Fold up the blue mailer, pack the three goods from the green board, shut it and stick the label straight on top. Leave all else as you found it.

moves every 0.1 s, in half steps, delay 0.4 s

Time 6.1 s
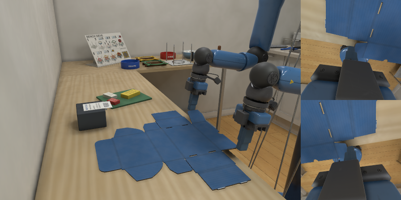C521 R544599482484599495468500595000e625548520 L570599403484599495469500595000e658548420

R505516488490498496500 L496516513510502504500
R506506484 L495506517
R505498483497500500500 L495500517503500503500
R506490484489498498500 L495492514510502504500
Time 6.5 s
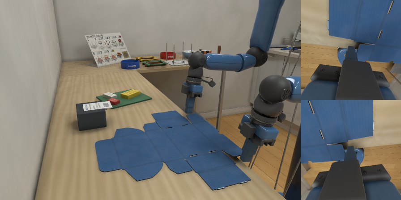C521 R542606487487598485467510594000e625548522 L572606398481598505470490595000e659549420

R505484486478496494500 L496482513520504508500
R508476480474496490500 L494474519524506509500
R510472474476494491500 L493472526526506507500
R513472468484496494500 L490472532517504505500
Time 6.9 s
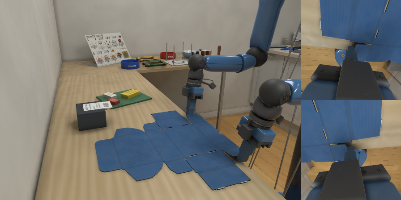C521 R543607483488597480467515593000e625548522 L571607401479597510471484595000e659549420

R511474464494498497500 L487474535
R512476463 L488476537
R514482461499500504500 L486482539499500504500
R514490461499500507500 L488488540496500507500
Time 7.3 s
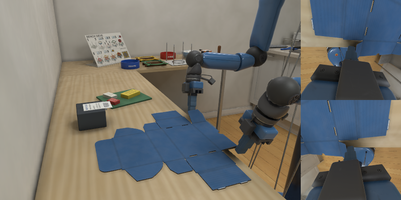C521 R545601480494593464465532588000e625548522 L569601405474593526476467591000e659548419

R514496461502500510500 L488496540492500506500
R514504461510504512500 L488504540483496504500
R514512464521506516500 L488512537476494500500
R510518468522506517500 L489518530473494500500
